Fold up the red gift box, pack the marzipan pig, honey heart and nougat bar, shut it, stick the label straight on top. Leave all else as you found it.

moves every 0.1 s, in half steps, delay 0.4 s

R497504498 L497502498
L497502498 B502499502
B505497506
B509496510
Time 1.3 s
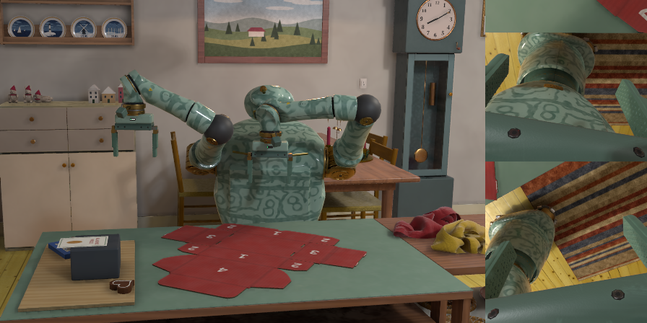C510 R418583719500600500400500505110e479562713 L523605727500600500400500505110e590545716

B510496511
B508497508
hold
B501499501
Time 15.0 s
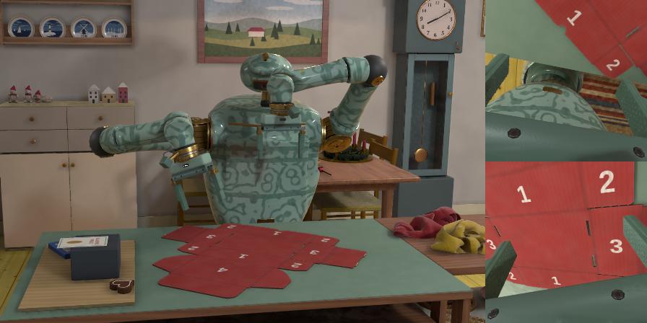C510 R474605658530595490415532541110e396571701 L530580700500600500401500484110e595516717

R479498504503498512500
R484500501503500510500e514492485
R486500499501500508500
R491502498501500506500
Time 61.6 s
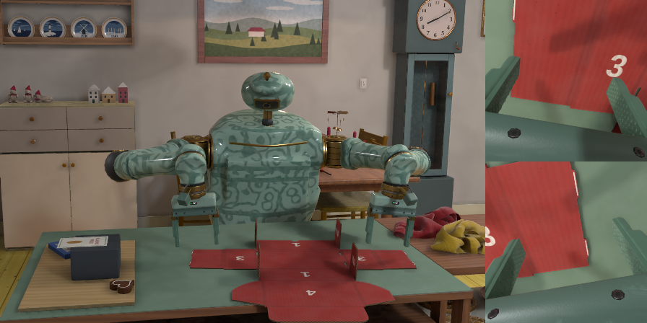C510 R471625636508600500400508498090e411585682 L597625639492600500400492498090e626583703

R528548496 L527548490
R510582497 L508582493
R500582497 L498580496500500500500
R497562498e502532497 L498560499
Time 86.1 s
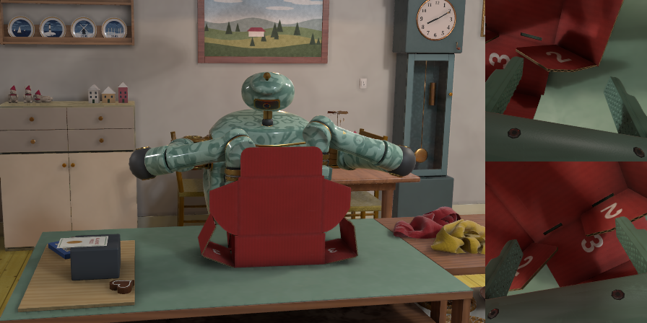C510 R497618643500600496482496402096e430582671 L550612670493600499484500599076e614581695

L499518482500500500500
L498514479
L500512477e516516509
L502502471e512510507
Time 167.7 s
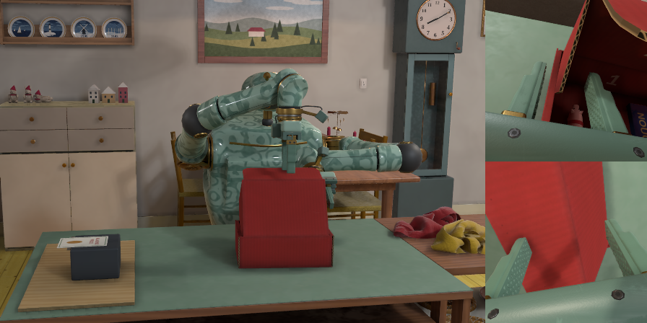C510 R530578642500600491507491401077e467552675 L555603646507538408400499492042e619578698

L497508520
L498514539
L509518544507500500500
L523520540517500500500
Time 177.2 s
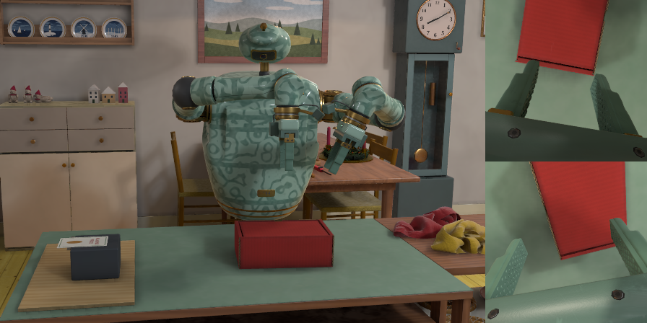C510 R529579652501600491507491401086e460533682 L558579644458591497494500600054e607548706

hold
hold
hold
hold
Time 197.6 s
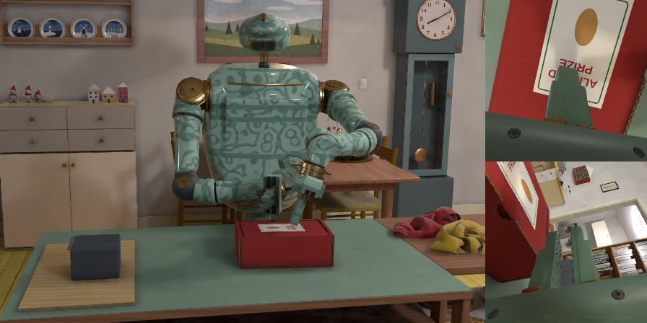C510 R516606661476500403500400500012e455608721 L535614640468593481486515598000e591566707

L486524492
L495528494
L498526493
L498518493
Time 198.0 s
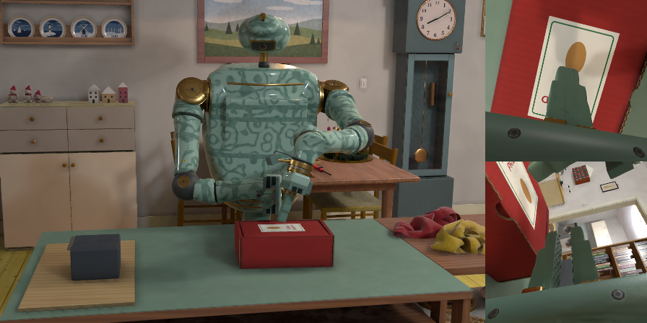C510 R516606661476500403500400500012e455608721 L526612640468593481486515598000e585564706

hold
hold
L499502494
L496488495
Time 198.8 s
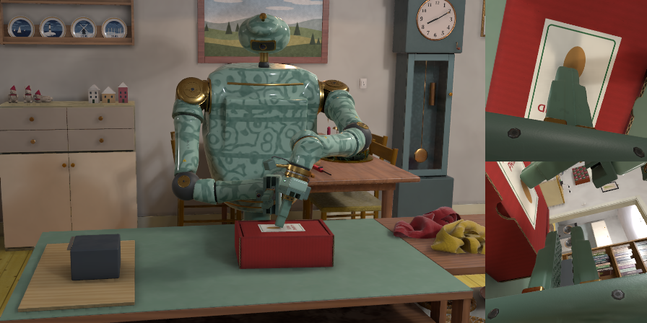C510 R516606661476500403500400500012e455608721 L526615640468593481486515598000e583566706

L470518490
L486524492
L493526492
L496526492
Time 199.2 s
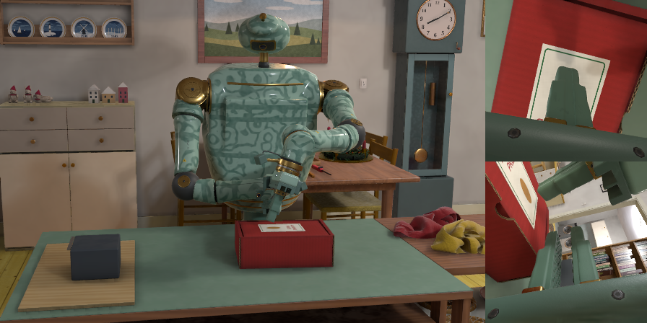C510 R515606661476500403500400500012e455608721 L520612639468593481486515598000e578563705

hold
L499518492
hold
hold
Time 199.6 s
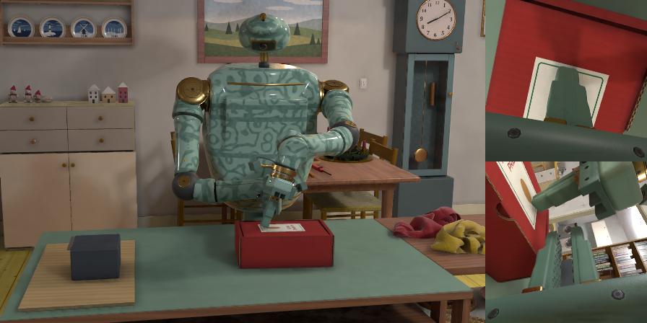C510 R516606661476500403500400500012e455608721 L516616639468593481486515598000e573564705

R489490494 L498498493e538496499
R478476493 L499480492
R469462494e491494488 L500460493
R465456496e488492489 L505452496
R468462496e495494494 L532456497
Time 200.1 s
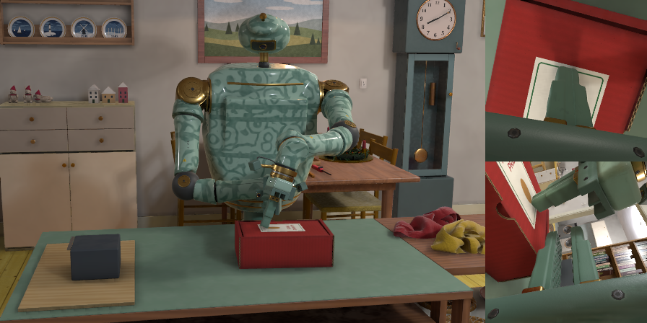C510 R516606662476500403500400500012e455608721 L516616639468593480486516598000e573564705

R475472494 L561462498
R486488495 L580470500
L587476501
L590478503
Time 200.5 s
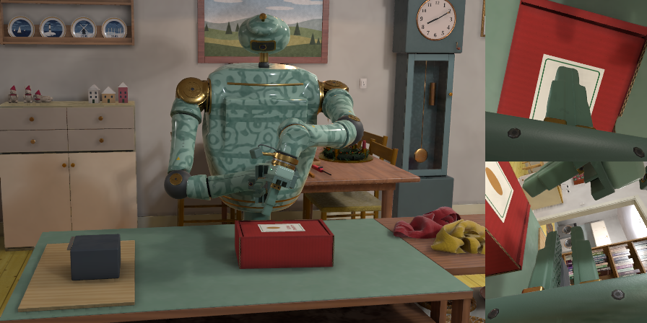C510 R509596661476500403500400500012e449606718 L518606639468593481486516598000e576560704

L590478503
L590478503
L586478502
L572484501
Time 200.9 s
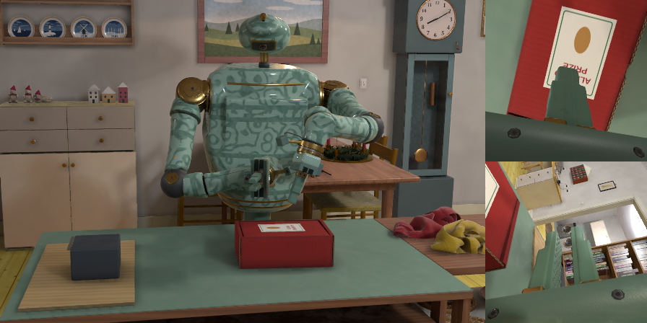C510 R507593660476500403500400500012e446605717 L536599640468593480486516598000e592558705

L553488500
L527496498
hold
hold
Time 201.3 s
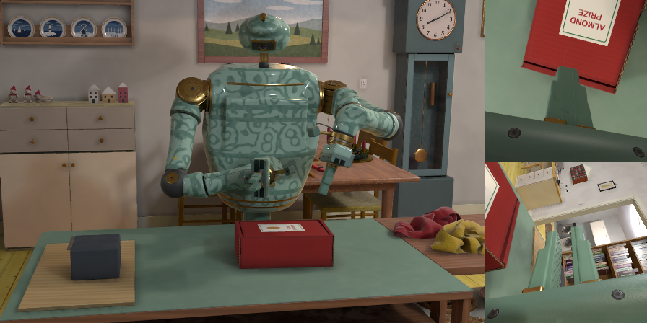C510 R507593661476500403500400500012e446605717 L556593642468593481486516598000e606556710

hold
hold
hold
R498502499
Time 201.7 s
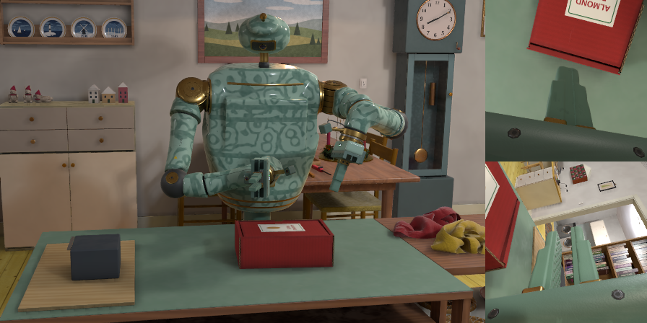C510 R507593661476500403500400500012e446605717 L561592643468593481486515598000e611555712

hold
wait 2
R497504498500500500538 L498504496500500500540
L498502496500500500540
L499502494500500500540
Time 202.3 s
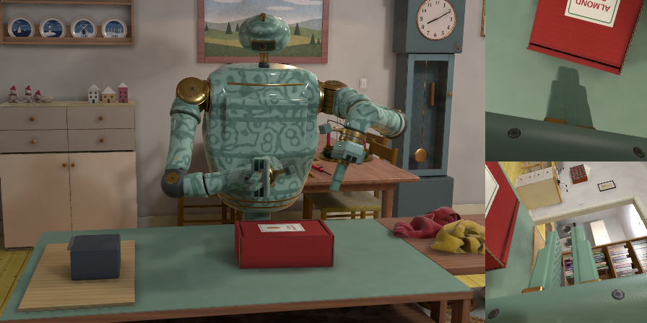C510 R507593661476500403500400500012e447605717 L561592643468593481486515598000e611555712

L499504494500500500519
hold
hold
hold
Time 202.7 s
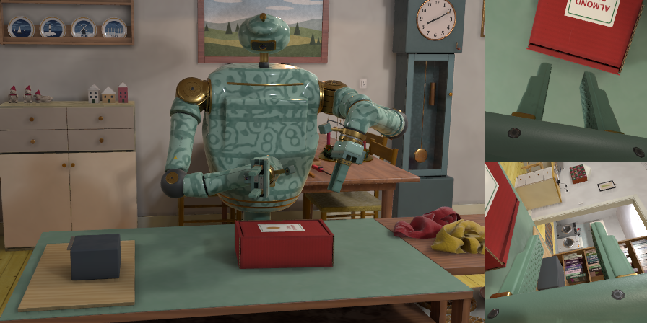C510 R507593661476500403500400500050e446605717 L561592643468593481486515598031e611555712

hold
hold
hold
hold
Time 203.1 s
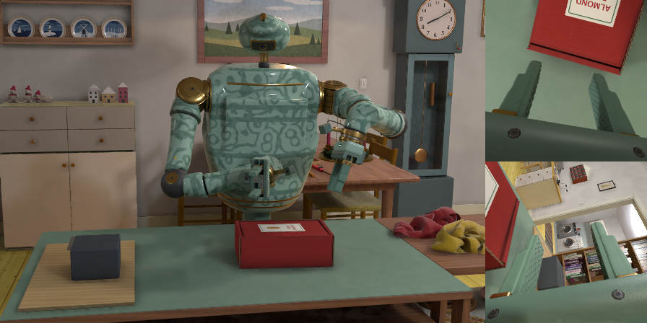C510 R507593661476500403501400500050e446605717 L561592643468593481486516598050e611555712

hold
hold
hold
hold
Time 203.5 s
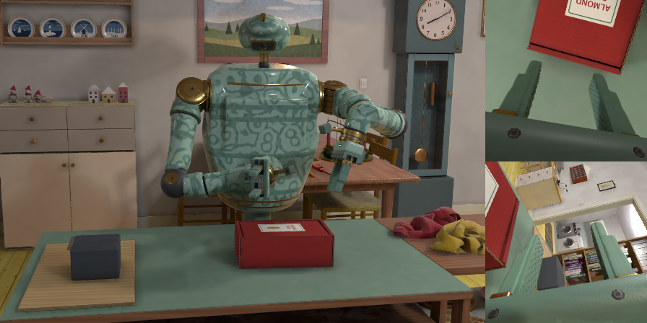C510 R507593661476500403501400500050e446605717 L561592643468593481486516598050e611555712

done
